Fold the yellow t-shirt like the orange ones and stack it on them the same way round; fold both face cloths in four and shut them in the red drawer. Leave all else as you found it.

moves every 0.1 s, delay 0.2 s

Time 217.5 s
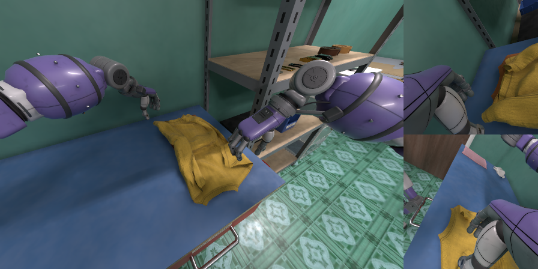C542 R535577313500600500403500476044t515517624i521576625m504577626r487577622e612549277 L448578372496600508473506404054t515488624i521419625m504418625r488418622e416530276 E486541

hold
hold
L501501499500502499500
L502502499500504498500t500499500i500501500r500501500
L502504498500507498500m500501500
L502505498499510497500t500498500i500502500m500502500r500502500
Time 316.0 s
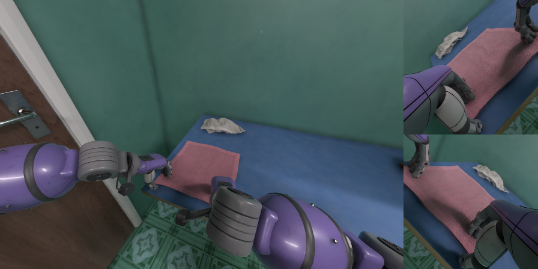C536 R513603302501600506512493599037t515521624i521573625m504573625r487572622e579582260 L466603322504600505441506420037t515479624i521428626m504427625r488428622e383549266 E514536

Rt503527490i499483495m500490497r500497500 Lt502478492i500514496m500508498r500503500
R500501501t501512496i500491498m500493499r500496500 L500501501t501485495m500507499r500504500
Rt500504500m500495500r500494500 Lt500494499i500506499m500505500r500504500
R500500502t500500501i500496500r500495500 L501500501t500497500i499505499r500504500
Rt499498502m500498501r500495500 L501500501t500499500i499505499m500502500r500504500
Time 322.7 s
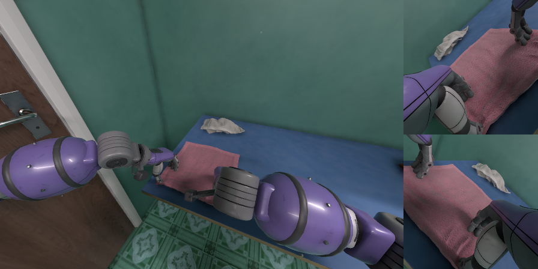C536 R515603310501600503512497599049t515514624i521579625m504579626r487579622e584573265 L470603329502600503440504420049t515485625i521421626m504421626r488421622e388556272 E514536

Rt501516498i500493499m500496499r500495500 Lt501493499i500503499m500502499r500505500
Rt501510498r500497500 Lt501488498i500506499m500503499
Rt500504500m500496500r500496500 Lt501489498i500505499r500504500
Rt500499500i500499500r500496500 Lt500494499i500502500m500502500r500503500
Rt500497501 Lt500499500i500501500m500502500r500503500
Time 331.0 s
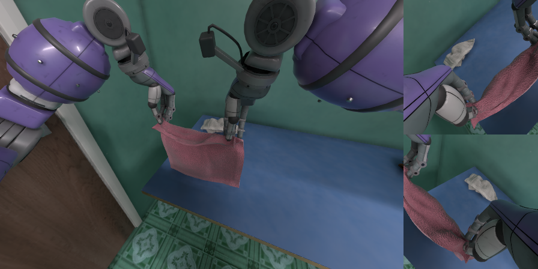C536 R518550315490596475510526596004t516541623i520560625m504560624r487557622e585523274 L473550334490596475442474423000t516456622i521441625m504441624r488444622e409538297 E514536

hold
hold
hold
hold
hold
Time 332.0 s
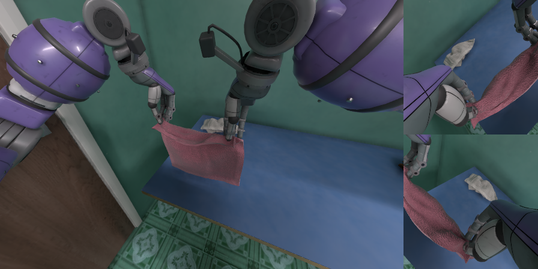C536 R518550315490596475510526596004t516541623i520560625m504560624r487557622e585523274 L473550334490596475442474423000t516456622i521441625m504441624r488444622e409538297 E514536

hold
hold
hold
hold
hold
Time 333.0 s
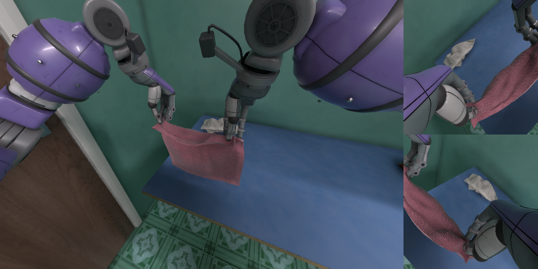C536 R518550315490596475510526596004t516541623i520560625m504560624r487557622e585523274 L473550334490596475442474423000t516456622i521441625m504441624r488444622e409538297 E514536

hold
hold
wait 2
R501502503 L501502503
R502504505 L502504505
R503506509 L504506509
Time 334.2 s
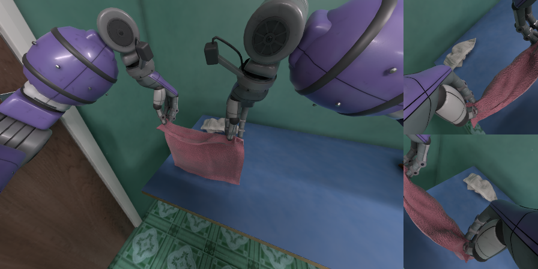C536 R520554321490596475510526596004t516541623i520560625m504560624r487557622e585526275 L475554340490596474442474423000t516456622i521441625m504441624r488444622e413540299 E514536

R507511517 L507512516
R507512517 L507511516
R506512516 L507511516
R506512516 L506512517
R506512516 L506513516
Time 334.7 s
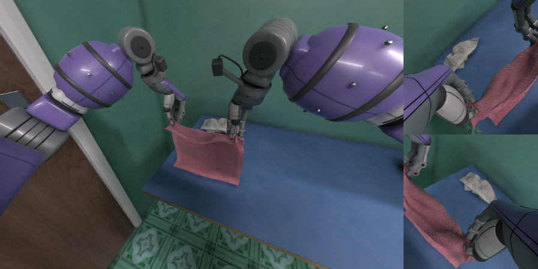C536 R524560330490596474510527596004t516541623i520560625m504560624r487557622e584530276 L478560349490596474442473423000t516456622i521441625m504441624r488444622e418542302 E514536

R507513516 L506513516
R506514515 L506513515
R506514515 L506514515
R505513513 L505513513
R504511511 L504511511
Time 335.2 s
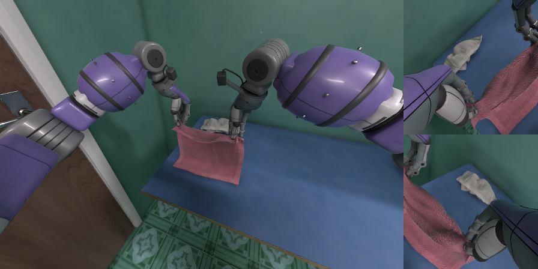C536 R527567338490596474510527596004t516541623i520560625m504560624r487557622e583533277 L482567357490596474442473423000t516456622i521441625m504441624r488444622e424544304 E514536

R503508508 L504509509
R503506506 L502506506
L501503503
R500501501
hold
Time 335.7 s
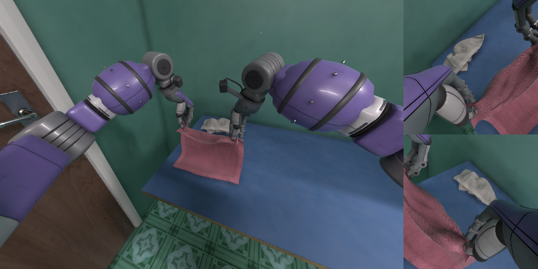C536 R529572343490596474510527596004t516541623i520560625m504560624r487557622e582535277 L483572362490596475442474423000t516456622i521441625m504441624r488444622e427545305 E514536

hold
hold
hold
hold
hold
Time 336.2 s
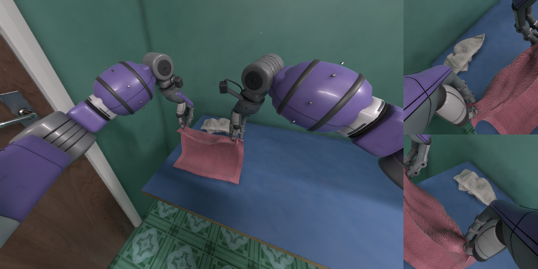C536 R529572343490596475510526596004t516541623i520560625m504560624r487557622e582535277 L484572362490596475442474423000t516456622i521441625m504441624r488444622e427545305 E514536

hold
R501501502 L501501501
R502503504 L501503503
R502506506 L503506506
R503509508e498500501 L503508509
R504510510 L504510510
R505510511 L504511511
R504512511 L505512511
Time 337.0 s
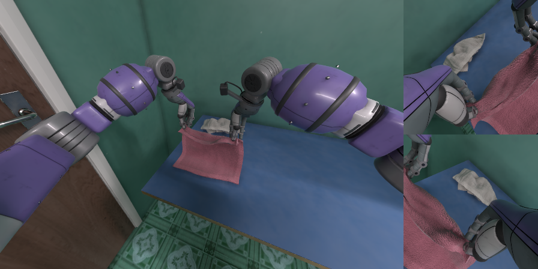C536 R530575347490596474510527596004t516541623i520560625m504560624r487557622e580536278 L485575365490596474442474423000t516456622i521441625m504441624r488444622e430546306 E514536

R504512511 L504512511
R504513511 L505512511
R504512511 L504512511
R504512509 L504512510
R503510508 L503510508
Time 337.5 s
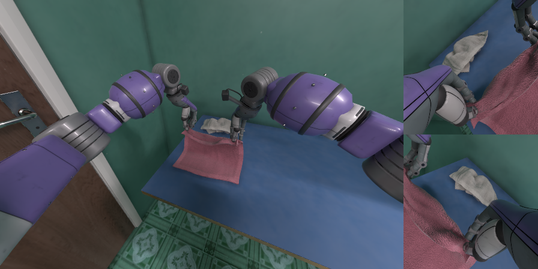C536 R533582353490596474510527596004t516541623i520560625m504560624r487557622e577539279 L488582371490596474442474423000t516456622i521441625m504441624r488444622e436547308 E514536

R503508506 L502508505
R502505504 L501505504
hold
hold
R500500500 L500500500
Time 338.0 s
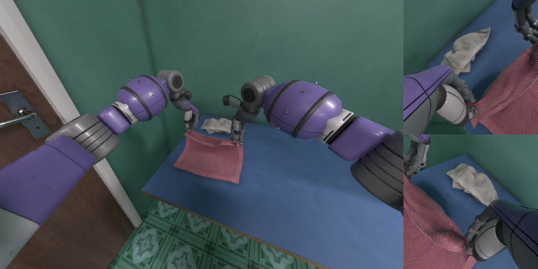C536 R534585355490596475510526596004t516541623i520560625m504560624r487557622e575540280 L488585374490596475442474423000t516456622i521441625m504441624r488444622e439548308 E514536

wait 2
R500501498 L500500497
R500501495 L500501495
R500501492 L499501492e491501499
R499502490 L498502489e487502497
R499503488 L498502486
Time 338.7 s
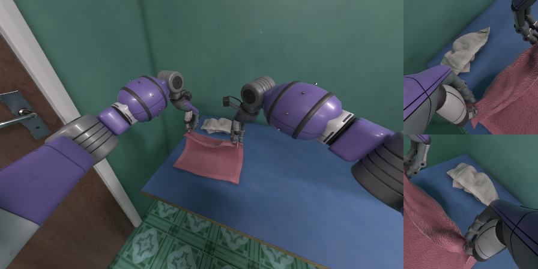C536 R534585354490596475510526596004t516541623i520560625m504560624r487557622e577541279 L488586372490596475442474423000t516456622i521441625m504441624r488444622e437548307 E514536

R499503486 L498504484499500500500
R499503486 L498504484
R499504486 L498504485
R498505486 L498504484
R499505486 L498505484
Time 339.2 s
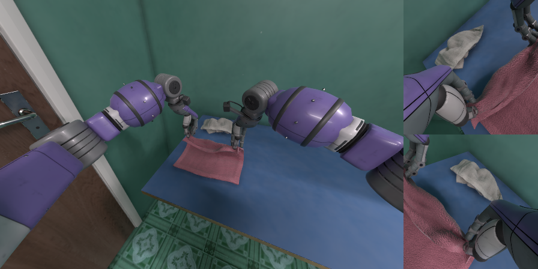C536 R533587347490596475510526596004t516541623i520560625m504560624r487557622e583543276 L487587364490596474442473423000t516456622i521441625m504441624r488444622e429551305 E514536

R498505486e509500495 L498505485
R498505486 L498505485
R498506486 L497506484500500500500
R498507486 L497506484
R498508487500500500500 L497508485501500500500
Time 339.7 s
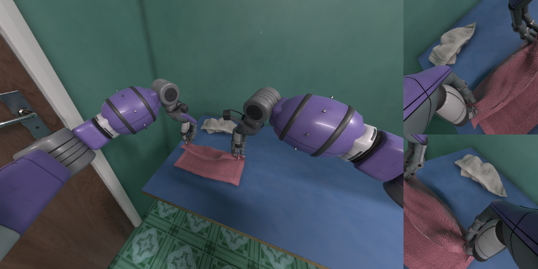C536 R532590340490596475510526596004t516541623i520560625m504560624r487557622e587544273 L486590357490596474442473423000t516456622i521441625m504441624r488444622e422555302 E514536

R498509489501500499500 L498509487501500499500
R499510493502500499500 L498511491502500499500
R499509497504500499500 L499510496503500498500
R500508499504500499500 L499508499503500499500
R500507500 L500507499503500499500
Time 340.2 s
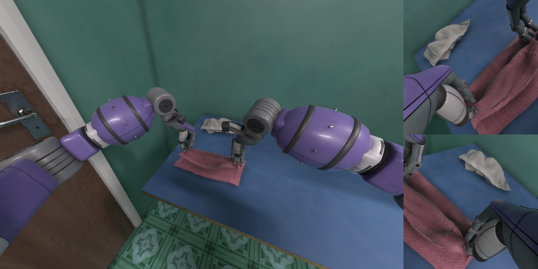C536 R532594335491597477511524597004t516541623i520560625m504560624r487557622e590547271 L485594350491597477442477422000t516456622i521441625m504441624r488444622e417558298 E514536

R500504500501500499500
hold
hold
hold
R500501500502500500500 L500502501501500499500e497498499
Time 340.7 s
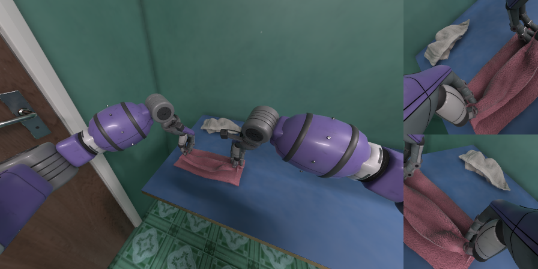C536 R531597335492598481511520597004t516541623i520560625m504560624r487557622e590548270 L485597350492598481441480422000t516456622i521441625m504441624r488444622e415559297 E514536

R500503500504500499500 L500503501503500499500
R501505500505500498500 L500504502506500498500
R500506501506500497500 L501506502507500497500
R500507501507500497500 L501507502507500497500
R500507500507500497500 L501507503507500497500
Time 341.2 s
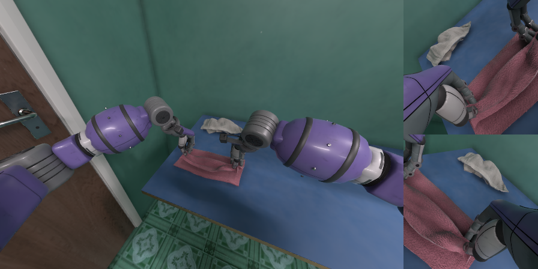C536 R532598335495599488511513599004t516541623i520560625m504561624r487557622e591549270 L485598351495599488441487420000t516456622i521440625m504441624r488444622e413560295 E514536

R500506500507500497500 L502507503507500497500
R500506501507500498500 L501506503507500497500
R500505501506500498500 L500505502506500498500
R500504500504500498500e501500499 L500504502504500499500
R500503500
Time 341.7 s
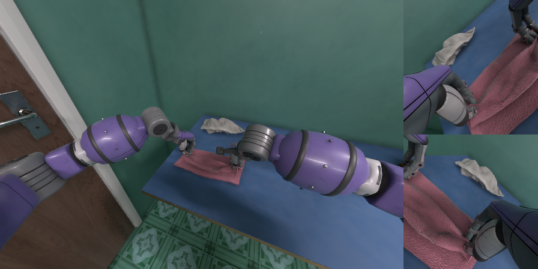C536 R532602336500600501511499599004t516542622i520560625m504561625r487557622e592552268 L486602353500600501441501420000t516456622i521440625m504441624r488444622e410562292 E514536

hold
R501502500500500500500 L500502500500500500500
hold
Ri500491497 L500502500
R500502499t500505498i500493498m500498499r500501500 L499503500t500497499i500506498m501501500r500498500
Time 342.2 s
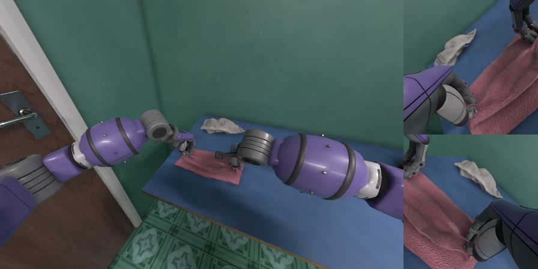C536 R532602336501600502511498599004t516542622i520560625m504561625r487557622e592552268 L486602353501600502440502420000t516456622i521440625m504441624r488444622e409563291 E514536

R500502498t499496501i500499500m500501500r500505500 L499503499t499506502i500501500m500498501r500495500
R500502498t499488502i500504500m500504500r500509500 L498502498t499515503i500495501m500495502r500491500
R500502497i500503500m500502500r500505500 L498502497t499513503i500497501m500497501r500495500
R500501497t499485502i501508501m500506501r500507500 L497502497t499517501i500491500m500493500r500493500
R500501497i501505501m500503501r500502500 Lt499509501i500495500m500497500r500499500
R500501497t499487500i501509500m500508500r500506500 L498503498t500513500i500490500m500493500r500495500
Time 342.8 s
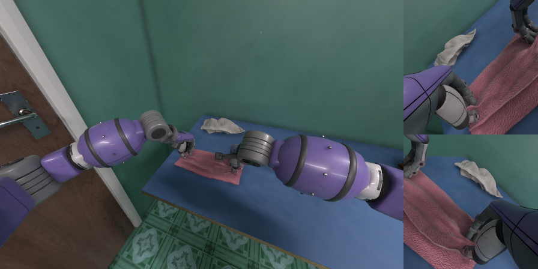C536 R532602335501600502511498599019t515531624i521564625m504565625r487565622e593552268 L485602352501600502440502420019t515470624i521437625m504435625r488435622e408563291 E514536

R500501497t500492500i500505500m500504501r500502500 L498502497t500508500i500494500r500497500
R500501497t500489499i500509499m500508500r500506500 L498501497t500511499i500490500m500490500r500493500
R499501498m500507501 L498502497r500496500
R499501498t500491500i500509500m499509500r500506500 L498502498t500509499i501491500m500491500r500494500
R500501498t500497500i499509500m499509500r500506500 L498501498t500508500i501491500m500491500r500494500
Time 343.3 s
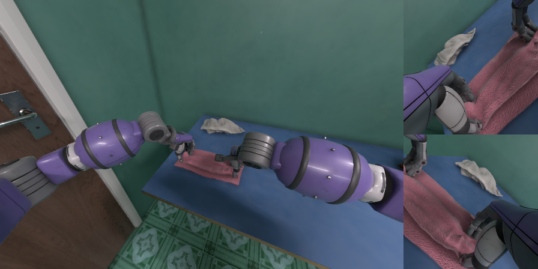C536 R532602333501600502512498599043t515516624i521575625m504574625r487572622e593553267 L484602351501600502440502420044t515484624i521425625m504425625r488428622e407563290 E514536

R500501498t500501500i499507500m500508499 L499500498t500504500m500492500
R500501498t500501501i500507500m500507500r500505500 L499500498t500499501i500493500m500493500r500495500
R500500497i500505500m500505500 L498501498t500497501
R500500497i500503500m500503500 L498501498i500498500
R500497499t500502500m500503500r500499500 L499498499t500497500m500497500r500501500
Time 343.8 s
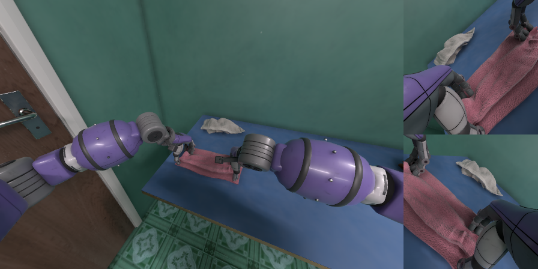C536 R532603332501600502512498599055t515513624i521584625m504584625r487579622e594553267 L484602350501600502440502420059t515489624i521415625m504415625r488421622e406562289 E514536

R500494500t501508499i500495500m500498500 L500495500t501491499i499506500m500502500
R500489500t501514498i500491500m500495500 L500492500t501485498i499510500m500506500
R500485500t501516497i500489500m500493500 L500489500i499509500
R501482500500499500500t500492500i500500501m500497500r500502500 L500486500500501500500t499508501i500500501m500503501r500498500
R502481499500498500500e504487500 L500484501500503500500
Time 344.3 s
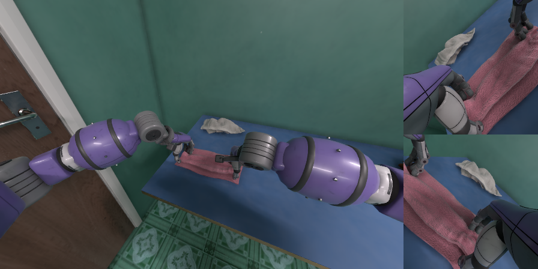C536 R531599331501600502512498599042t516524624i521579625m504583625r487579622e594551267 L483600349500600502440501420042t516477623i521421625m504417625r488421622e406561289 E514536

R505481498499497500500 L499484501500507500500
R508482496499497500500i500501500 L497484502499509500500t500504500
R511483495499497500500 L496485503499510500500
R514484494499497501500 L495485505499510500500
R515486493500497501500 L494487505499509501500
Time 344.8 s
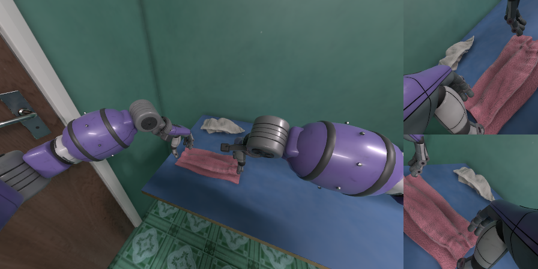C536 R535589330501600501507499600052t515513624i521581626m504581625r487581622e598545265 L482591350501600501431501428053t515487624i521419626m504419626r488419622e405558290 E514536

R514489494500498500500i500499500m500499501 L494489504500508501500m500501500
R511492495 L495492503500506500500
R508495496499499500500 L496494503500504500500
R505497498
L500499501500501500500i500500499
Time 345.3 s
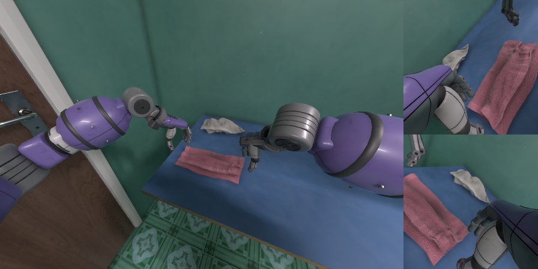C536 R541583327500600500503500600052t515513624i521580626m504580626r487581622e604543260 L479586352500600500422500437053t515487624i521419626m504420626r488419622e405555291 E514536

R500500500 L500500500
hold
R499500500
R497501503 L502501500500498500500
R494502506500502500500t500501501 L505503501500496500500t500499500i500501500r500501500
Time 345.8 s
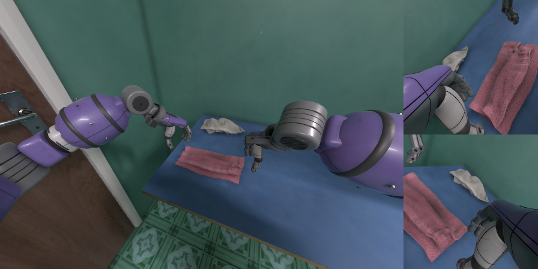C536 R541583327500600500503500600052t515513624i521580626m504580626r487581622e604542259 L479585352500600500422500438053t515487624i521419625m504420626r488419622e405555291 E514536

R491504510500503500500 L508505501500494500500
R489506513501504500500t500501500r500499500e487500513 L511507501500491500500e505501504
R487509514501505500500 L513509502501489499500
R487510514501506500500 L512509502501489499500
R487512513501506499500 L511511501501488500500
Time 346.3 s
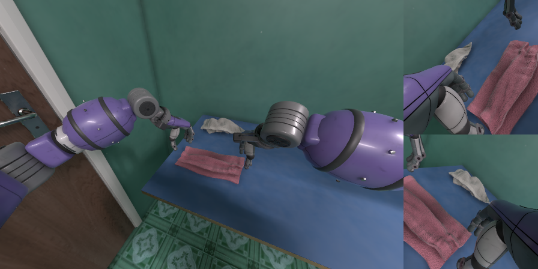C536 R537585332500600501509499600051t515514624i521580626m504580626r487580622e598543265 L484588353500600501430501428052t515486624i521420625m504420626r488420622e408556293 E514536

R489513511501506499500 L510512501501488500500
R491514508501505500500 L507513500500489500500
R493515505500505500500 L504513499500491500500
R495517503500503500500 L503514499
R496518502 L502515499
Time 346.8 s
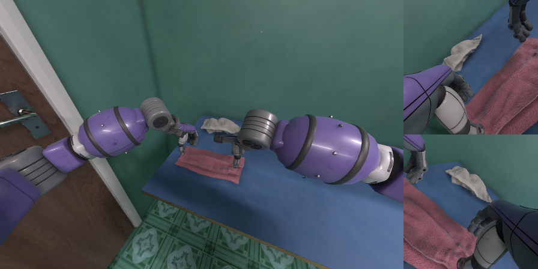C536 R531593337501600501520499598051t515514624i521580626m504580626r487580622e590547271 L488595353500600501447501415051t515486624i521420625m504420626r488420622e411560294 E514536

R497518501 L501514500
R498516500 L501513500500500500500
R499513500e498504500 L501510500
R500510500e499502500 L501507499
Re500501500 L500504500
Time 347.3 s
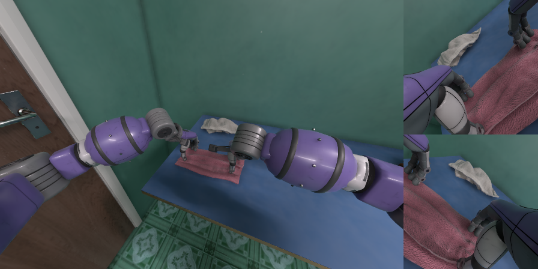C536 R530601338501600501520499598051t515514624i521580626m504580626r487580622e589552271 L489601353500600501447501415051t515486624i521420625m504420626r488420622e412563293 E514536

hold
Rm500500499
R500501501t499500500 Lt501499500m500501499
Ri500499499
R500501500t499499500i501501499m501501500r500501500 Lt501501500i500499501m500499500r500499500
R500501499t500498500i501502499m501502500r500502500 L499501499t501502500i501498501m500498500r500498500
R500501498i500502500 L499501498
R500501498t500495500i500504500m500505500r500503500 L499501498t501505500i501496500m500495500r500497500
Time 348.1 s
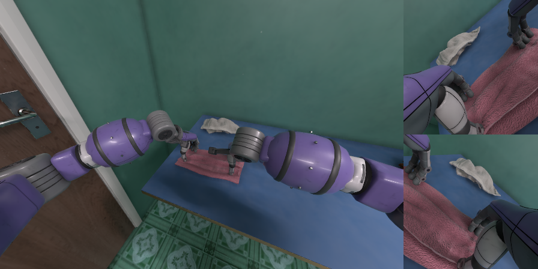C536 R530602338501600502520498598052t515514624i521580625m504580625r487581622e589552271 L489602353500600502447502415052t515487624i521419626m504420625r488419622e412563293 E514536

R499501497t500496501i500502501m500503501r500501500 L498501498t500503501i500498500m500497501r500499500
R499500497t500492501i500506501m500506501r500504500 L498501497t500508500i500494499m500494500r500496500
R500500498t500496500i500503500m500503500r500501500 Lt500505500i500496500m500497501r500499500
R500500498t500495500i500507500m499507500r500505500 L498501498t500509499i500493499m500493500r500495500
R499501498i500507500m499507500r500505500 L498501498t500507500i500496500m500495500r500498500
